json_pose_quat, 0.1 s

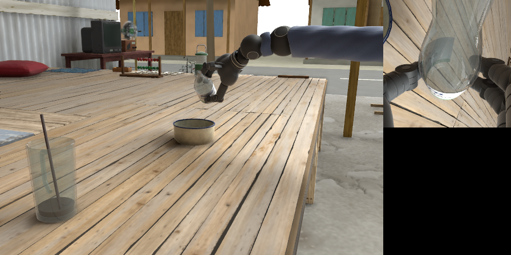R 1069 -507 162, 80 -9 -59, 54 -29 79, 57, tips 0 -40 176, 15 39 178, -15 39 178. Camera 175 495 349, 67 -70 -24, -72 -70 0
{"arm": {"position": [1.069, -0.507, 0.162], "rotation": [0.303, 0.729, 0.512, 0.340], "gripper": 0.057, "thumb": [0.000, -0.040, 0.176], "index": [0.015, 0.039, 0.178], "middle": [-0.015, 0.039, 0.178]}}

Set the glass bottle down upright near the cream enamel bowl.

{"arm": {"position": [1.058, -0.517, 0.160], "rotation": [0.261, 0.773, 0.459, 0.352], "gripper": 0.042, "thumb": [0.000, -0.017, 0.170], "index": [0.015, 0.021, 0.174], "middle": [-0.015, 0.020, 0.173]}}
